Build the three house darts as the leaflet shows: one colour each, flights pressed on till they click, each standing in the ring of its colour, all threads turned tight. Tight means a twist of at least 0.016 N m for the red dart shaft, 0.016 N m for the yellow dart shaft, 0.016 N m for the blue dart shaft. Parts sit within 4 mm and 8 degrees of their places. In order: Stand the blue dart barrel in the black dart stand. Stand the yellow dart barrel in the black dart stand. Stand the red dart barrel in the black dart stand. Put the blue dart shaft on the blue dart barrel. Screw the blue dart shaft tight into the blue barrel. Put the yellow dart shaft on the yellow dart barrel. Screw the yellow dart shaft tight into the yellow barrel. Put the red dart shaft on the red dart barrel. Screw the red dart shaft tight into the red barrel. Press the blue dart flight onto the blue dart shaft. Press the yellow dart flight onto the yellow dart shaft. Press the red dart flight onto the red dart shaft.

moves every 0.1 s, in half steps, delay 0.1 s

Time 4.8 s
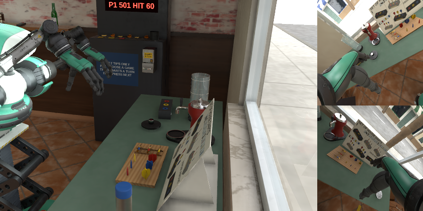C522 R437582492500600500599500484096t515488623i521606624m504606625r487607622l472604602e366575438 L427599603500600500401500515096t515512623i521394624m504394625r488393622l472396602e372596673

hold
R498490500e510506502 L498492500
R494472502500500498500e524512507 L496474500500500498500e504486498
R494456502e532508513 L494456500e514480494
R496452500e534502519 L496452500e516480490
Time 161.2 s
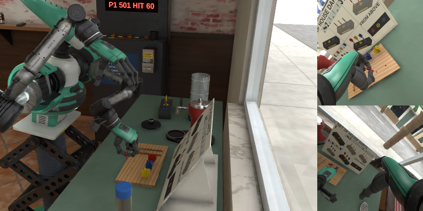C522 R468568463500600501599500483096t515488623i521606624m504606625r487607622l472604602e395579431 L475650501502600509402500518000t518464605i519446607m507456567r490460559l479460554e470607582

L495454613504458501500e533414555
L498460616504456501500e526410558
L502464618504456501500r499499499e517404564
L507466617504456501500e507398569
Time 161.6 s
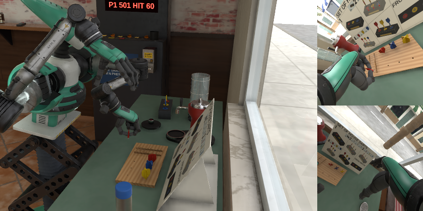C522 R468568463501600501599500483096t515488623i521606624m504606625r487607622l472604602e395579431 L474641525500600510401501487000t518464606i519447607m507456565r490459558l478459552e478590595

L508470620506454502500e496400569
L510470620506454502500e484396573
L512474619504454501500e471396575
L516474621504452501500e458400574
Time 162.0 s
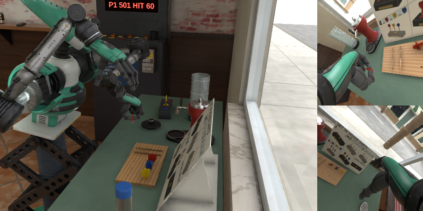C522 R468568464500600501599500483096t515488623i521606624m504606625r487607622l472604602e396579431 L476634551497599510410502455000t518464606i519447607m507456565r490458557l478459552e478568611

L518476621504452501500e452416574
L520478620504452501500e459454585
L523478619504452499500e458468587
L525484620504452499500e456480586
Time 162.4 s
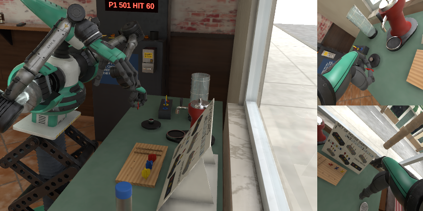C522 R468568463501600501599500483096t515488623i521606624m504606625r487607622l472604602e395579431 L480629577493599509431502427000t518464606i519447607m507456564r490458557l478459552e469551630

L527486618503452499500e457498591
L531486620502452501500e457516591
L533488620503452499500e455522584
L536492619504454499500e458532576
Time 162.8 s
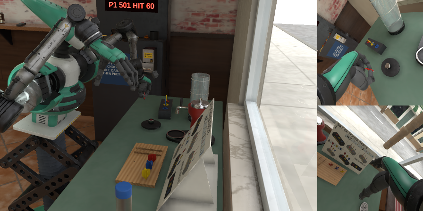C522 R468568464501600501599500483096t515488623i521606624m504606625r487607622l472604602e395579431 L486626602491599506461502408000t518464606i519447607m507456564r490458557l478459552e459551650

L538496618504454499500e463542567
L541498617503452499500
L543502616503452499500
L545506616504454499500
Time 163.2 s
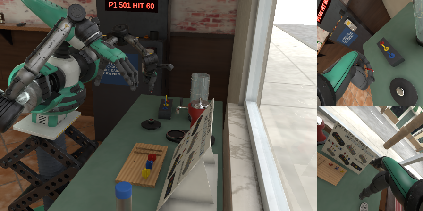C522 R468568464501600501599500483096t515488623i521606624m504606625r487607622l472604602e396579431 L494625627489599503495502400000t518464606i519447607m507456564r490458557l478459552e450559665

L548512615505454498500e487520519
L551518612503454497500e497514508
L552528608503456499500e510522502
L552540604503458499500e520532497
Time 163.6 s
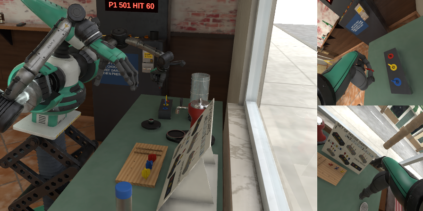C522 R468568464501600501599500483096t515488623i521606624m504606625r487607622l472604602e395579431 L505628651489599500528503404000t518464606i519447607m507456564r490458557l478459552e447564670

L547554587503464497500e527532491
L536566564503474499500e530536487
L522564540503484499500
L510552519
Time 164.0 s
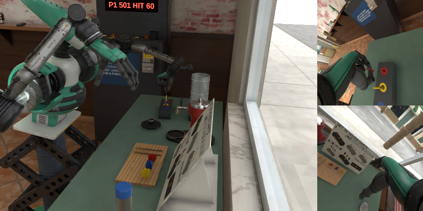C522 R468568464500600501599500483096t515488623i521606624m504606625r487607622l472604602e395579431 L514640668488599498550504414000t518464606i519447607m507456564r490458557l478459552e453572668

L504530506
L500512500
hold
hold
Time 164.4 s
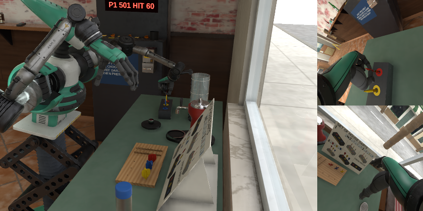C522 R468568464501600501599500483096t515488623i521606624m504606625r487607622l472604602e395579431 L515646669489599499551505414000t518464606i519447607m507456564r490458557l478459552e455574667

hold
L501502503502498501500
L501504503
L502506501502500501500
L500508500502502501500
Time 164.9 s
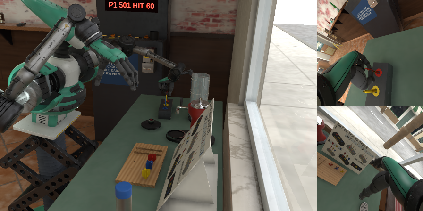C522 R468568464500600501599500483096t515488623i521606624m504606625r487607622l472604602e395579431 L515647669489599500552505415000t518464606i519447607m507456564r490458557l478459552e455575666

L500508500e502512501
L500508500e499514504
Le499508502
hold
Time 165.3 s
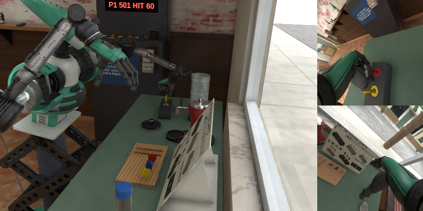C522 R468568464500600501599500483096t515488623i521606624m504606625r487607622l472604602e395579431 L515648669489599501551506414000t518464605i519447607m507456564r490458557l478459552e456577666

hold
hold
hold
L500502500500508500500
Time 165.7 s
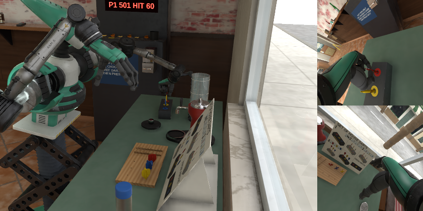C522 R468568463500600501599500483096t515488623i521606624m504606625r487607622l472604602e395578431 L515648669489599501551506414000t518464605i519447607m507456564r490458557l478459552e456577666

L501504504500548500500t501494499i501506497
L500506506500590500500t502491497i502509495r500499500e437518552
L499506504498612499500m500499499r500499499l500499499e411540564
L501506503498616499500i502510494
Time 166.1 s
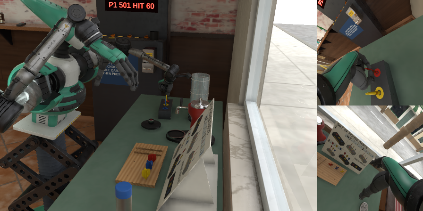C522 R468568463500600501599500483096t515488623i521606624m504606625r487607622l472604602e395579431 L515649670490599505519507402000t518464606i519447607m507456564r490458557l478459552e449578672

L502504505500616500500t501491496m500499499
L502506501500616500500m500500499r500499499
L503506499501616498500
L502506501501616498500
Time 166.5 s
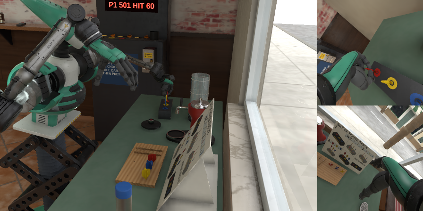C522 R468568463500600501599500483096t515488623i521606624m504606625r487607622l472604602e395578431 L517649671497599511430506429000t518464606i519447607m507455563r490457556l478458551e427587683

L500506500498606499500
Re499500502 L500506500498596499500e445502504
L500506500498588499500
L500506500498580499500
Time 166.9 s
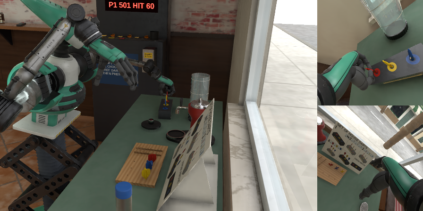C522 R468567464501600501599499483096t515488623i521606624m504606625r487607622l472604602e395578431 L517649670506599509400506497000t518464606i519447607m507455563r490457556l478458551e409592686

L500506500498576499500
L500506500500576500500
L501506498500580500500
L501506498497582501500
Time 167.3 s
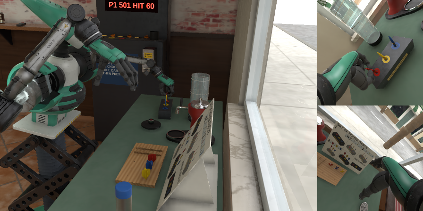C522 R468568463501600501599500483096t515488623i521606624m504606625r487607622l472604602e395578431 L518649670510599505415506552000t518464606i519447607m507455563r490457556l478458551e410591686

L501506498497590501500
L499506497497604501500
L499506497499614502500
L499506497499616502500
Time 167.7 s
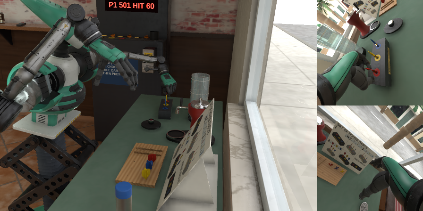C522 R468568463501600501599499483096t515488623i521606624m504606625r487607622l472604602e395578431 L518649669511599497470506595000t518464606i519447607m507455563r490457556l478458551e425587684

L499506497499616504500
L498506499499618504500
L498506499499614502500
L496506499499608502500
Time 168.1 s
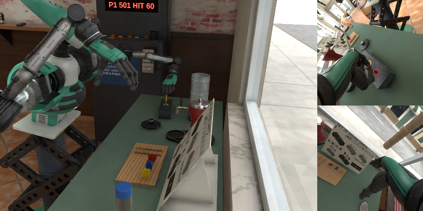C522 R468568463501600501599500483096t515488623i521606624m504606625r487607622l472604602e395578431 L517648668505599489554506584000t518464606i519447607m507455563r490457556l478458551e452586670

L496506499499590504500e562500433
Re499500502 L498506499501552504500
hold
hold
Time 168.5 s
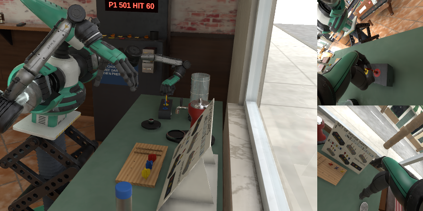C522 R468568463500600501599500483096t515488623i521606624m504606625r487607622l472604602e395579431 L517648668499599488588507546000t518464605i519447607m507455563r490457556l478458551e465587657

hold
hold
L503504499503500492500t501492497i501508495
L503502499505492487500t501497499i501504498
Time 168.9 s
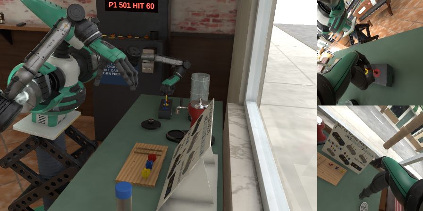C522 R468568463501600501599500483096t515488623i521606624m504606625r487607622l472604602e395578431 L517648668499599489588506546000t518464605i519447607m507455563r490457556l478458551e466587657

L502502501504452489500t500501500i501500500
L504502501502410494500i500499500
L503500503501388498500t500502500i500498500
L501500504500384500500t500503500i499497500
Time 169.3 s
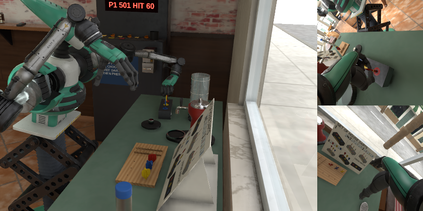C522 R468568464500600501599500483096t515488623i521606624m504606625r487607622l472604602e395578431 L518649668509599495560499580000t517465606i519446607m507455563r490457556l478458551e456584667

L501498504499382497500t500505501i499496500
L501496503499382496500t500503500i499495500m500500501r500501501l500500501
L499496502499384496500t500500501i499495500m500501505r500502503l501502503
L499496502499386497500t500498500m500502507r500501503l501503504
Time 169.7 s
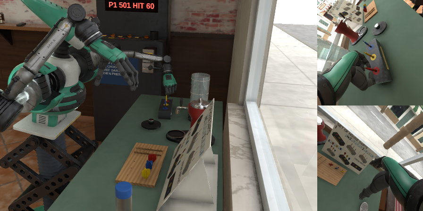C522 R468568464500600501599500483096t515488623i521606624m504606625r487607622l472604602e395578431 L518649670510600502487499599006t517470606i518441607m507455563r490457556l478458551e434586681

L499496502499394497500m500502508r500502506l500501504
L497496501499404496500i500500501m500500506r500501505l500500503e424520509
L497498501501410496500r500500504l500500503
L498498499501412496500r500500502
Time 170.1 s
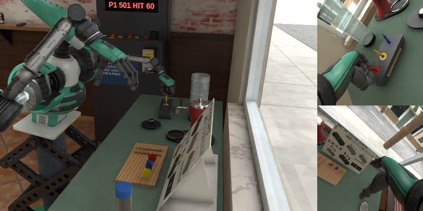C522 R468568464500600501599500483096t515488623i521606624m504606625r487607622l472604602e395578431 L517649671505599509416499554005t517468606i518438608m507457572r490460563l478460556e415591686

L498498499501414498500m499500501r500500502l501500502e484504498
L500498500501414498500
L500498500501410498500m500500501r500500502l501500501
L498498499501404498500
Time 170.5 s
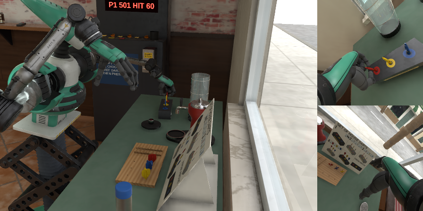C522 R468568464501600501599500483096t515488623i521606624m504606625r487607622l472604602e395578431 L516649671498600510400499492005t517468606i518438608m506457573r490459565l479460559e411591686

L498498499503396499500
L499498497502388501500
L497500497502384501500
L497500497502384501500e605476468
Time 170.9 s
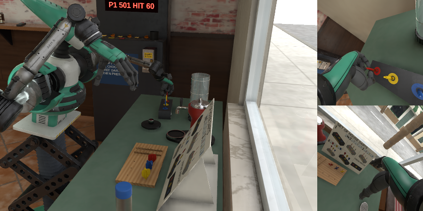C522 R468568464501600501599500483096t515488623i521606624m504606625r487607622l472604602e395578431 L515649671493600505436499423005t517468606i518438608m507457574r490460566l479461559e423588684

L499500497501384503500
L499496496503384503500e599478451
L498500493503384503500
L499496496501398503500
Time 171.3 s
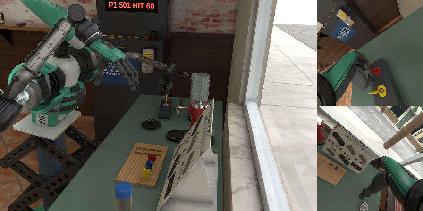C522 R468568464501600501599500483096t515488623i521606624m504606625r487607622l472604602e395578431 L515649670491600498518500402005t517468606i518438608m507457574r490460566l479461559e444584676

L499498496499442502500
L499498497499482502500
hold
hold
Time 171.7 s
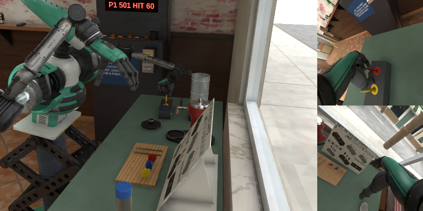C522 R469568464500600501599500483096t515488623i521606624m504606625r487607622l472604602e395578431 L515649669492599494552500415005t517468606i518438608m507457574r490460566l479461559e452584670

L500500500t500496500i500504500
Lt500495500i500505500
Li500505499
Li501506499
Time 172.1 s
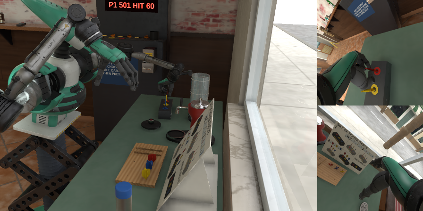C522 R468568464500600501599500483096t515488623i521606624m504606625r487607622l472604602e395578431 L515649669491599494552500415000t517464606i518442608m507457574r490460566l479461559e453584670

Li501505500
Lt500503499i500501499
Lt501498498i501502498m500500499r500500498l500500499
Lt501494496i501505496m500500497r500500497l500500497
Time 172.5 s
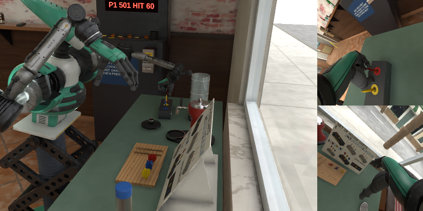C522 R468568464501600501599500483096t515488623i521606624m504606625r487607622l472604602e395578431 L515649669491599494552500415000t517465606i519445608m507457574r490460566l479461559e453584670

Lt501492496i501506496
L500502500m500500497r500500497
L499502502500514500500t501492497i501508497m500500497r500500497l501499498
L499502502500556500500m500500497l501499498e468494523
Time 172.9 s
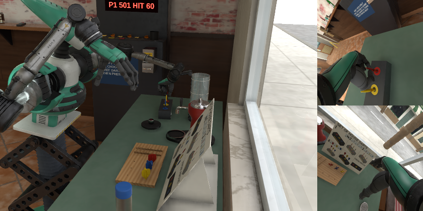C522 R468568464500600501599500483096t515488623i521606624m504606625r487607622l472604602e395578431 L515649669491599494551500414000t518463605i519446607m507457570r490460563l479461556e453584670

L499502504500596500500i502508496m500500497r500500497l501499498
L499502504500614500500t501491496i502509495m500500497l500500498
L501502504498616499500m500500497r500499497l500500498
L501504503498616499500m500500497l500500498
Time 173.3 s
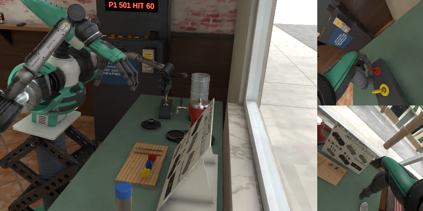C522 R468568463501600501599500483096t515488623i521606624m504606625r487607622l472604602e395578431 L515649670490599502483500401000t517463605i521446608m507457567r490460559l479460553e442585677

L502504501500616500500
L502504501500616500500m500499498r500499498l500499499
L502504501500614500500
L501504498498606499500
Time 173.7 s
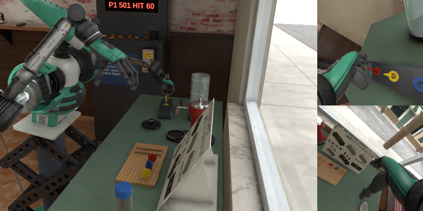C522 R468568464500600501599500483096t515488623i521606624m504606625r487607622l472604602e395578431 L516649671494599509414499448000t517463605i521446608m507456564r490458557l478459552e421589685

L501504498498598499500t503491495m500499499r499499499l500499499
L501504498498590499500
L501504498498586499500e492504499
L500504500498584499500
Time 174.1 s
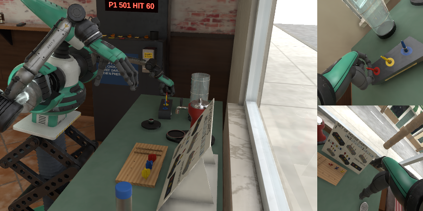C522 R468568464501600501599500483096t515488623i521606624m504606625r487607622l472604602e395578431 L517649671500599511400499510000t517463606i521446608m507455563r490458556l478458551e411590686

L501504498498586499500
L499504497499588502500
L499506497499592502500
L499506497497604501500
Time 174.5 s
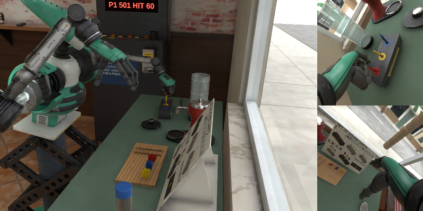C522 R468568463501600501599500483096t515488623i521606624m504606625r487607622l472604602e395579431 L518649670508599508432499573000t517463605i521446608m507455563r490457556l478458551e416590686

L498506499497614501500e605478474
L498506499499616502500
L498504499499616502500t504491496e620482445
L496506499499616504500
